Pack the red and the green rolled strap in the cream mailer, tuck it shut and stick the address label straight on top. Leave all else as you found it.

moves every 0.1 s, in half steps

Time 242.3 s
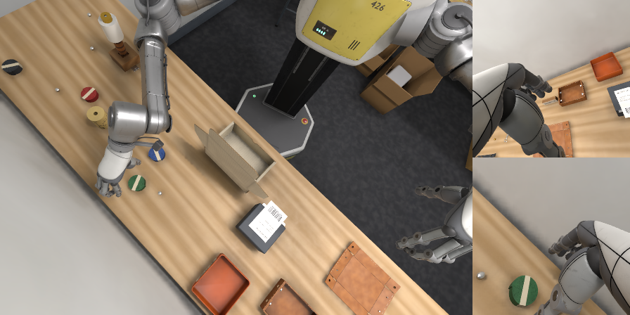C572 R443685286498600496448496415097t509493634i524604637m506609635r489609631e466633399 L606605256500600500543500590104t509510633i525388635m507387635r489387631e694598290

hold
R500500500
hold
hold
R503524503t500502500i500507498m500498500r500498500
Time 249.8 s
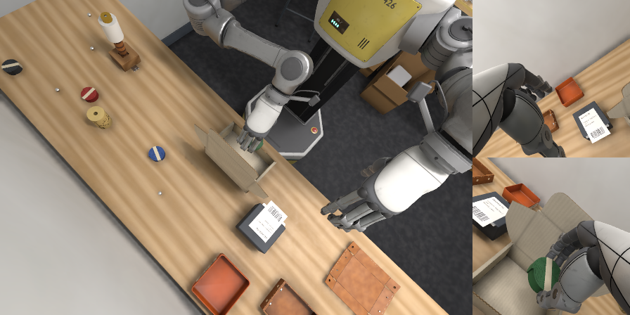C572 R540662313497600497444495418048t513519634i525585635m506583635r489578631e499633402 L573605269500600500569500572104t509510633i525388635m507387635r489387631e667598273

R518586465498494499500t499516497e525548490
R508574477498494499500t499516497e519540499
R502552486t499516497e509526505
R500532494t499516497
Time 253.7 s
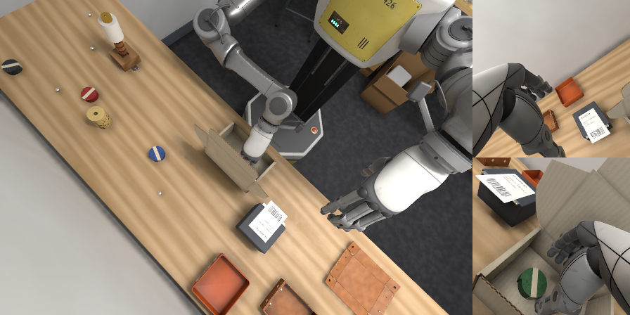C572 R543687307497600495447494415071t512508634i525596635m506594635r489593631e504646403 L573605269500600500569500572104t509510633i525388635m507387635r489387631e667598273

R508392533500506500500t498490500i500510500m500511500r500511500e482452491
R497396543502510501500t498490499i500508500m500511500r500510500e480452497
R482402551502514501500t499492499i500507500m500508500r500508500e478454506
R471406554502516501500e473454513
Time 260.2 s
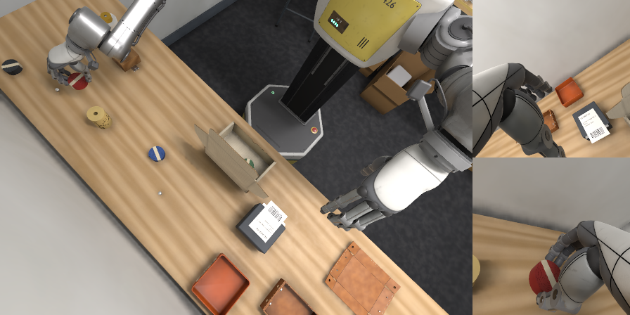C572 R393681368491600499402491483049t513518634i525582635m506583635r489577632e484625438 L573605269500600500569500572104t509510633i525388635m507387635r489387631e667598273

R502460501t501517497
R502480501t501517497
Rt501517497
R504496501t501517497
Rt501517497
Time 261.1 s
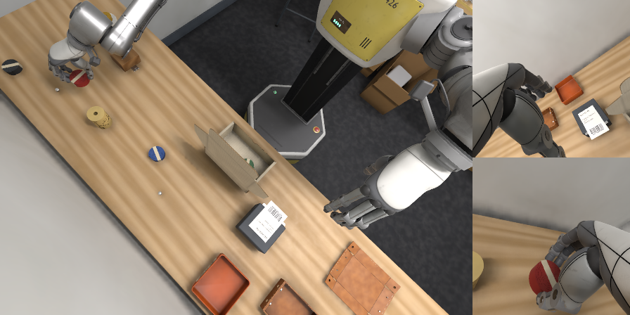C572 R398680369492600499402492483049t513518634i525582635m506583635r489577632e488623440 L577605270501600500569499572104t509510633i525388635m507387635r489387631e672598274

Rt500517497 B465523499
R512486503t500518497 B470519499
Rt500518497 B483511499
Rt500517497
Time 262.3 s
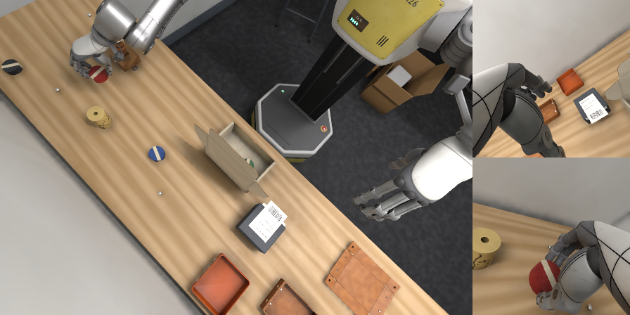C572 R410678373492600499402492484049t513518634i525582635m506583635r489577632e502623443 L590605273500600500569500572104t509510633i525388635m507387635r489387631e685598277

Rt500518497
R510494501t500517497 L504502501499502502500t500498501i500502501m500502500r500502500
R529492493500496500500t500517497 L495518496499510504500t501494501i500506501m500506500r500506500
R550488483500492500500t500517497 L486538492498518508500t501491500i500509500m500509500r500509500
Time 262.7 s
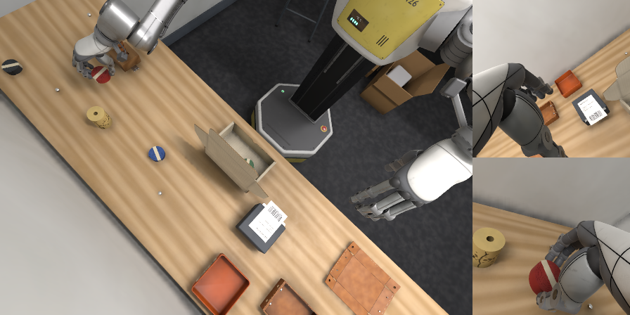C572 R414677372491600499402491482049t513518634i525582635m506583635r489577632e502623445 L589607273499600500573501569096t509505634i525394637m506392635r489391631e685599277

R572484472500488500500t500518497 L478554490499526510500t502490500i500508499m500510500r500510500
R588480466501486498500t500518497 L475564487499532512500t502491500m500510500r500510500
R599474465501484498500t500517497 L473568484498534514500t502491500i500505499m500511500r500510500
R603470466501484498500t500517497e498484524 L473570484498534516500t502490500i500507500m500511500r500511500
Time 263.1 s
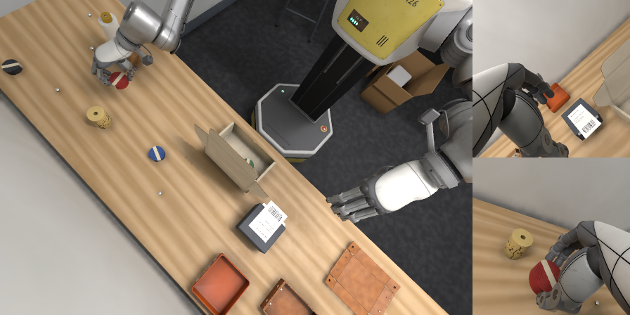C572 R432673365491600498404491472049t513518634i525582635m506583635r489577632e501622454 L582621270490600500586509550073t511493634i525402635m506406635r489405631e689610277

R603470466501484498500t500517497i499490499 L473572486496536515500t502489500i500510500m500511500r500511500
R601468465501484498500t500518497 L473572486496534514500t502489500i500510500m500510500r500511500
R603468466501484498500t500517497 L471570486498534514500t502490500i500510500m500510500r500510500
R603468466501484496500t500517497 L471570486498534514500t501491500i500510500m500511500r500510500
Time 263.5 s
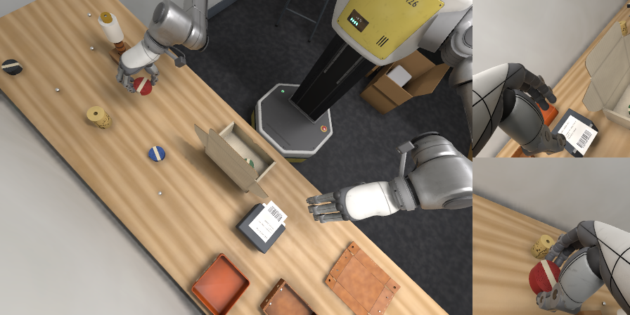C572 R453667357491600497408491461049t513518634i525582636m506583635r489577632e501619457 L576636267481598502595518526046t514480634i525415635m506419635r489419631e692622279

R603468466501484496500t500517497e499488489 L471570486498534516500t501491500i500511500m500511500r500510500
R603468466501482498500t500517497e498486485 L471570486498534516500t501491500i500511500m500505500r500505500
R603470466501482498500t500517497 L471568484498534514500t501493500i500507500m500505500r500505500
R603474466501482498500t500517497 L471568484496534514500t500498500i500504500r500504500
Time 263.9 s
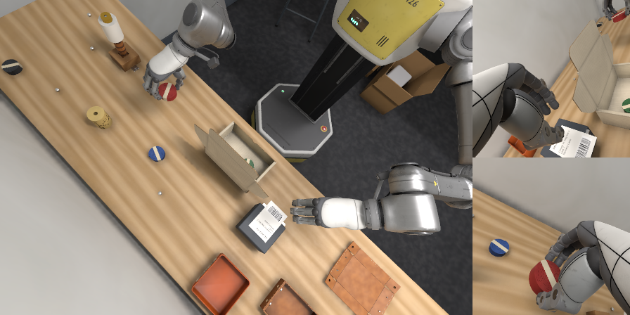C572 R474661350493600496414492450049t513518634i525582636m506583635r489577632e500617456 L569651263472596507596528502026t515470634i525427635m506428635r489427631e690632281

R603476464501482496500t499517497 L471568486496534514500t500501500i500501500m500501500
R603478464501482496500t499517497 L471570486496534514500t501490498i500507499m500503499
R604482460501480498500t499517497e502498455 L471570484496534514500t500499500i500502500m500501500
R604488460501478498500t499517497e503498451 L471566484496532514500t500496499i500502499m500502499
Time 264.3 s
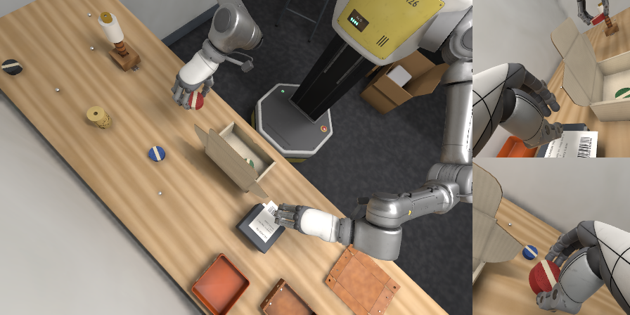C572 R496657342494600496421493439049t513518634i525582636m506583635r489577632e500617449 L562667260465593513590537478019t516466633i525431635m506431635r489430631e681640283

R603498458501478498500t499517497 L475560487497530512500t499504501i500498500m500499500
R599510457501478498500t499517497 L478550490497526510500t500502501
R593524455501476498500t499517497 L485534494498518508500i500499501m500499501
R585538453501476498500t499517497 L492518498497510503500
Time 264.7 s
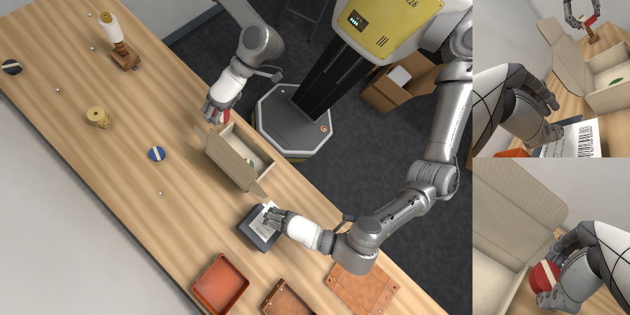C572 R516661332495600496433494426049t513518634i525582636m506583635r489577632e502620438 L557676257461590518582543463022t515468634i525430635m506430635r489430631e669644285

R575556452501478498500t499517497e519538445 L498506501
R562566455501478498500t499517497e518538455
R544570462500482500500t499517497 L501498502500500500500
R527564470498486499500t499517497
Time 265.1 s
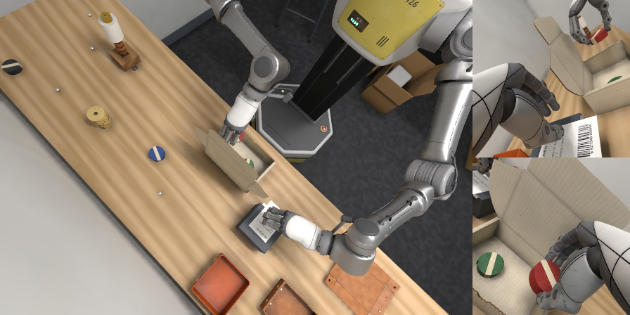C572 R528675323496600496444495417049t513518634i525582636m506583635r489577632e506628428 L557677257461590518582543462022t515468634i525430636m506430636r489430631e668645286

R514548481498490499500t499517497
R506528491498494499500t499517497
R502512499t499517497 L501496502
Rt499517497
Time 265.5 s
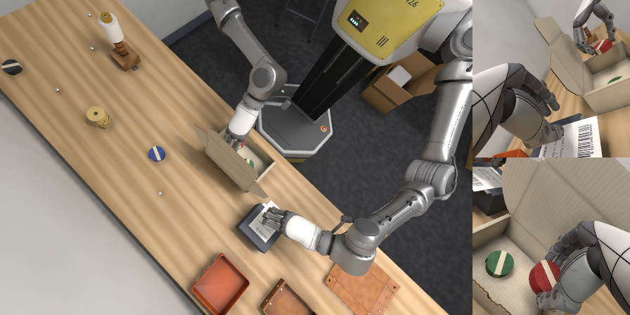C572 R529680320497600495447494415049t513518634i525582636m506583635r489577632e508633427 L557677257462591518582543462022t515468634i525430636m506430636r489430631e668645286

R499498502t499517497
Rt499517497
Rt499517497
Rt499517497
R499496504t499517497 L501496504
R498496506t499517497 L503494505
Rt499517497 L503496505
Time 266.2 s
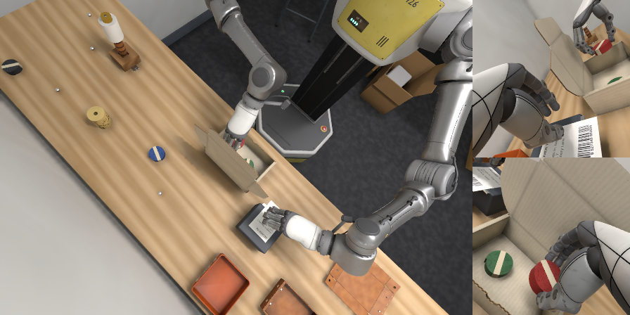C572 R529680321497600495447494415049t513518634i525582636m506583635r489577632e508633427 L557676258462591518582542462022t515468634i525430636m506430636r489430631e668645286

Rt499517497
Rt499517497
Rt499517497
Rt499517497e511528497
R502498501t499517497e525568499
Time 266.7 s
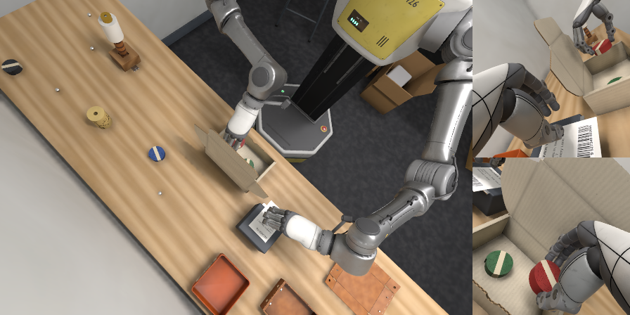C572 R529680321497600495447494415049t513518634i525582636m506583635r489577632e508635427 L557677258462591518582543462022t515468634i525430636m506430636r489430631e668645286

Rt499517497e540594497
Rt499517497e552602493
Rt499517497e559598489
Rt499517497e566594485
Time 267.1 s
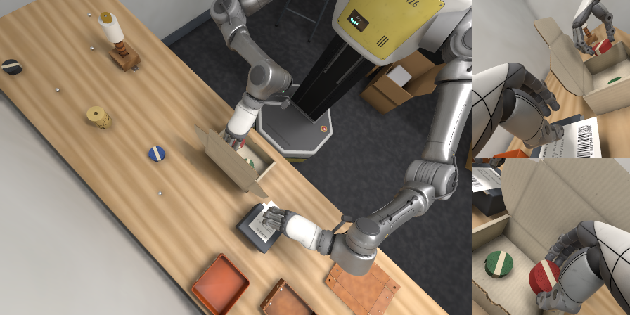C572 R529680320498600495447495415049t513518634i525582636m506583635r489577632e518655427 L557677258462591518582542462022t515468634i525430636m506430636r489430631e668644286

Rt499517497e574588479
Rt499517497e575576475
Rt499517497e549546480
R501498502t499517497
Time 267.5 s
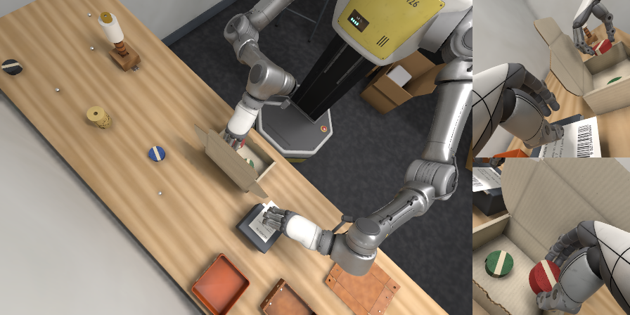C572 R529680320498600495447495415049t513518634i525582636m506583635r489577632e532670423 L558677258462591518582543462022t515468634i525430636m506430636r489430631e668644286

Rt498517497
Rt498517497
Rt498517497
R499504502t498517497 L496500507
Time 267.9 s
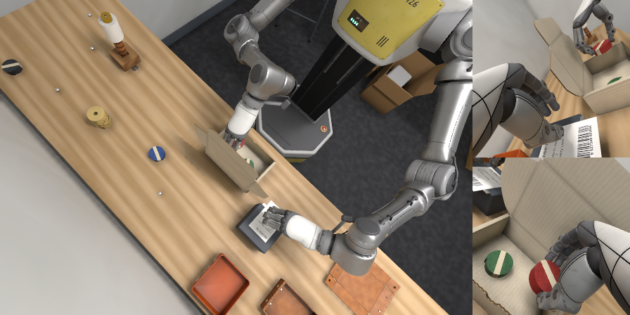C572 R529680321497600495447494415049t513518634i525582636m506583635r489577632e532671423 L557677258461591518582543462022t515468634i525430636m506430636r489430631e668645286

R497518497t498517497 L483506518499502502500
R493536494502500501500t498517497 L468512526501504502500
R491552494t498517497 L460516533501506502500
R493560494t498517497 L462514533501506502500
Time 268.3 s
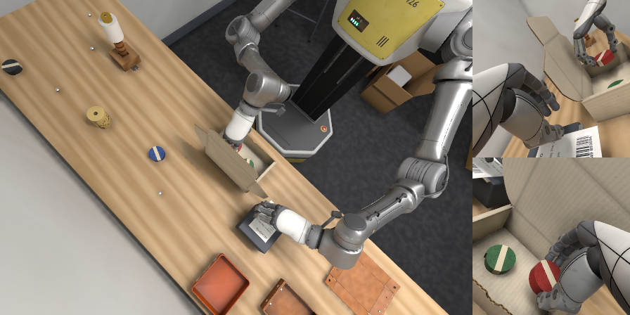C572 R527689319497600497447495415049t513518634i525582636m506583635r489577632e533672424 L550680263461590520580544459022t515468634i525430636m506430636r489430631e663646287

R495560496t498517497 L469512529501504502500
R496554499t498517497 L480506519499502502500
R498542499t498517497
R500532500t498517497
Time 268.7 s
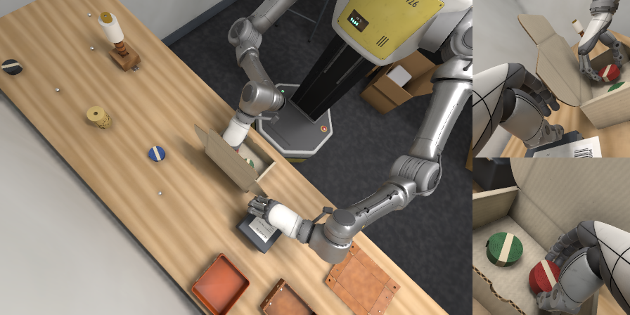C572 R527700318497600496447495415049t513518634i525582636m506583635r489577632e536676426 L547681266460589521579545458022t515468634i525430636m506430636r489430631e659648289

R501526502t498517497
R501518502t498517497
R499508502t498517497
Rt498517497
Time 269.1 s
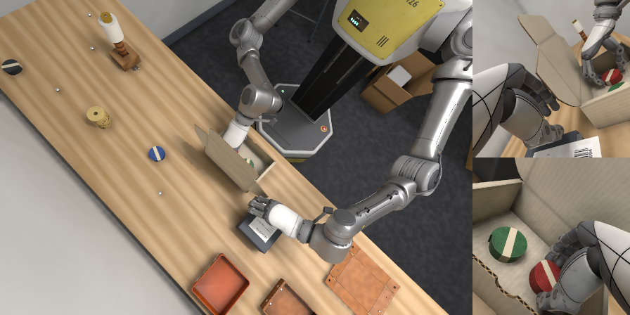C572 R527703318497600496447495415049t513518634i525582636m506583635r489577632e537678427 L547681266460589521579545458022t515468634i525430636m506430636r489430631e659648289

Rt498517497
Rt498517497
Rt499511498i500494499m500496499
Rt500502500i500499500m500499500
R501500502t500499500i500501500m500501500r500501500
hold
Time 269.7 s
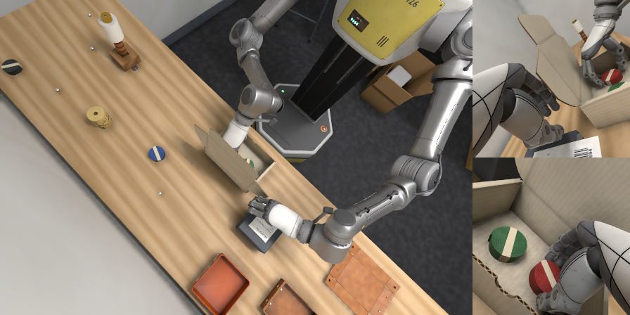C572 R527703318497600496447495415051t513516634i525583636m506584635r489577632e537678427 L547681266460589521579545458022t515468634i525430636m506430636r489430631e659648289

Ri500501500m500501500r500502500
Rt500499500i500501500m500501500r500502500
Rt500498500i500503500m500503500r500503500
Rm500502500
R499500502m500501500r500503500
R500508500501500498500t500501500r500505500
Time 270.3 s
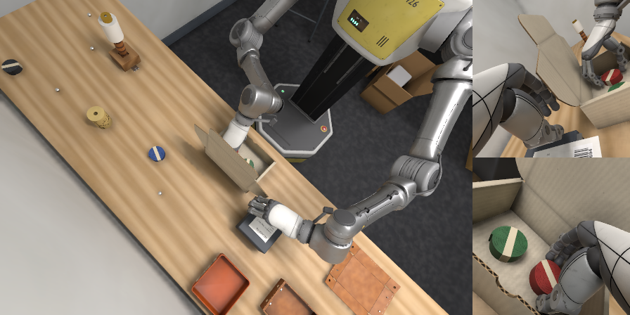C572 R527704318497600496447495415056t513514634i525587636m506587635r489581632e537678427 L547681266460589521579545458022t515468634i525430636m506430636r489430631e659648289

R500516500501500496500r500506500
R500518500503500497500
R502522501 L504500507
L518502519502494501500
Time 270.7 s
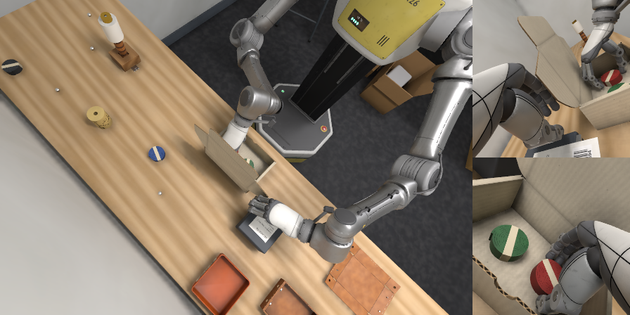C572 R527705318499600498447498415056t513514634i525587636m506586635r489587632e538677426 L547681266460589521579545458022t515468634i525430636m506430636r489430631e659648289

Rt500502501 L529502529501486502500e567524498
Rt500503501 L537502537501478502500
L534502542503470505500
L527502547503466505500
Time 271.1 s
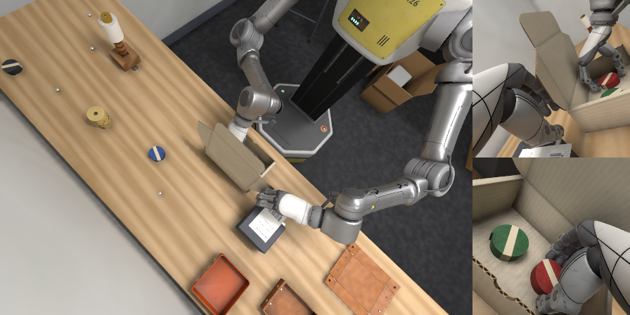C572 R527705318499600499447499415056t513514634i525587636m506585635r489587632e537677426 L554682273456588515584547472022t515468634i524430636m506430636r489430631e677653289

L518500548502466507500
Rt501503500 L507500550502466507500i501501500
L498500551502466509500
L488500551500466508500
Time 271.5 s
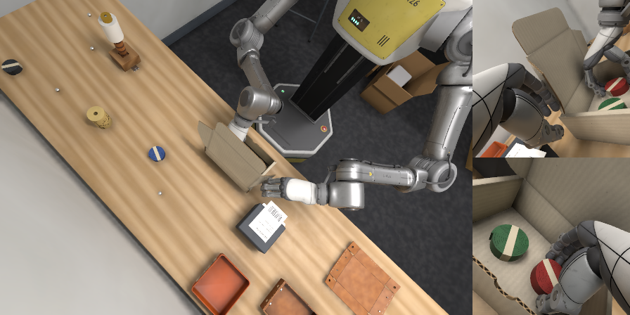C572 R527705318499600499448499415055t513514634i525587636m506585635r489587632e537677426 L556682282450586504586550494022t515469634i525431635m506430636r489430631e687664296

Rt501504501m500502500 L481500547498466508500i501499500
L471500538498466508500
Rm500503500 L467500528498468506500
Rt501504500 L470502519499476504500i501498500
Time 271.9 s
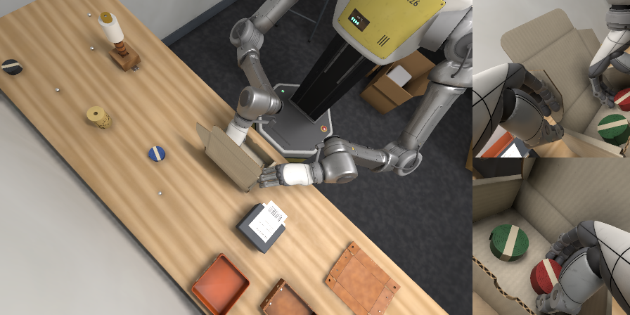C572 R527705318499600499448499415055t513515634i525587636m506585635r489587632e537677425 L551681290446584491582555514021t515469634i525432635m506430636r489430631e680683314

L486502506499484502500
L515496492i500497501
R502510501t501505500 L541490486499494496500
R501488502 L563486497500490492500i500498500
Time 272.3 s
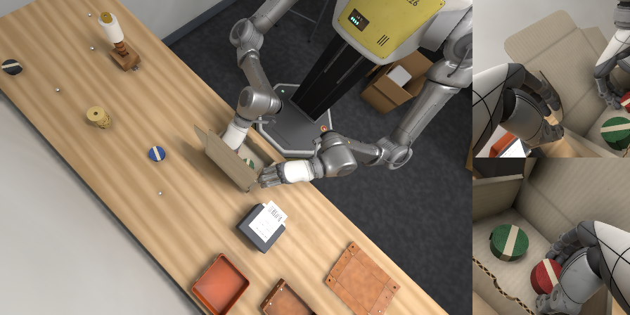C572 R527705318500600499447499415056t513514634i525587636m506587635r489587632e537677425 L554680289446583487581555521023t515469634i525430636m506430636r489430631e679686318

R503458505i499499499 L568484518504484486500
R504418507t500501500i499499500m500500499e480476490 L556484546507478481500
R501400519496498501500t500498500m500499500e469468493 L530486571508474477500i500501500
R490408537496488501500t500497500 L495492586511474474500
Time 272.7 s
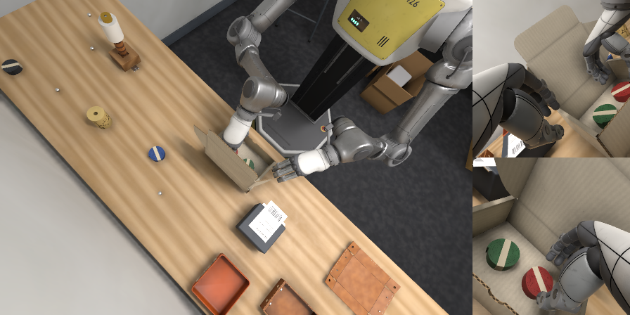C572 R527691319499600497448497415052t513518634i525586636m506587635r489587632e534673425 L565678297458590484582544535023t515468634i525429635m506430636r489430631e680690324

R479428554493478502500m500499500 L466498586512478470500
R473450569489468503500m500499500 L446500576515480469500
R471466577488464505500 L438502553515484469500e380468500
R471472577488466505500 L432504521517490469500e397446468
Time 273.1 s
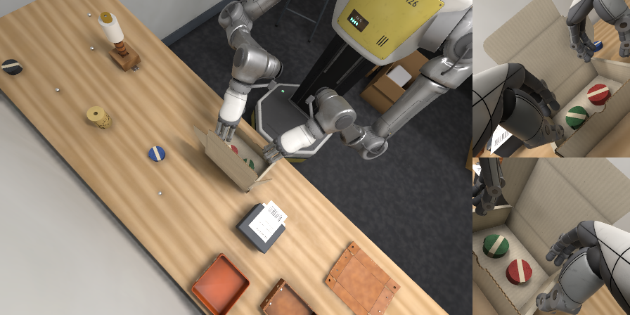C572 R522679332497599490466489406054t513516634i524586636m506586635r489587632e525670440 L556679312480597489583523551022t515469634i525430635m506430636r489430631e657689329

R475474568489468503500 L437506495516492473500e417438454
R482482551491476502500 L452504487511496482500e443446457
R489488532496484501500 L470500488507498489500e470460465
R496494515 Le489480480
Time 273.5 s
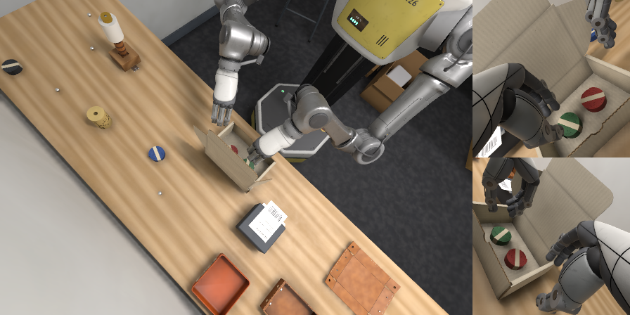C572 R517676343497598483484483403054t513516634i524586636m506586635r489587632e521667456 L546680311495600497583505555022t515469634i525430635m506430636r489430631e644677320

hold
hold
hold
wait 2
R504498499 L503500497
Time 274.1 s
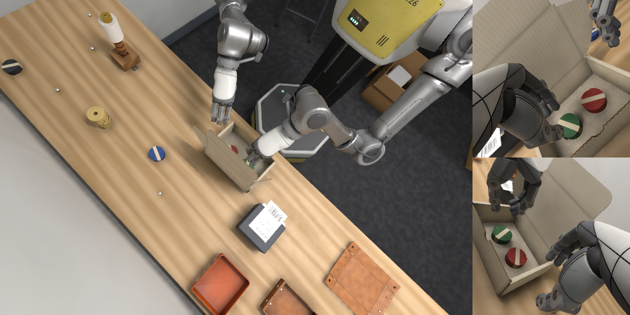C572 R517675343498599483484483403054t513516634i524586636m506586635r489587632e521666457 L546680311496600498583505555022t515469634i525430635m506430636r489430631e644677319

R505498497
hold
hold
hold
